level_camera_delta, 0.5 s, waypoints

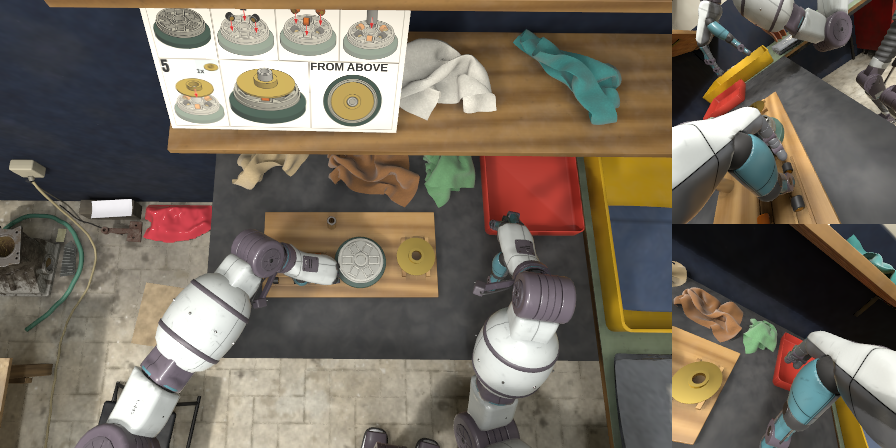R 356 1040 206, 0 100 0, 19 0 98, 119, tips 21 -14 152, 30 130 154, 6 130 155. L -39 1174 171, 0 100 0, -100 0 -1, 12, tips 21 -35 153, 23 -81 154, 9 -54 93. Base. Camera 1209, 0 97 26, 100 0 0

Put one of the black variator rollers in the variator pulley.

R500501501500500500500 L500506500500500500488t501495500i500503500m500500500 B500500500
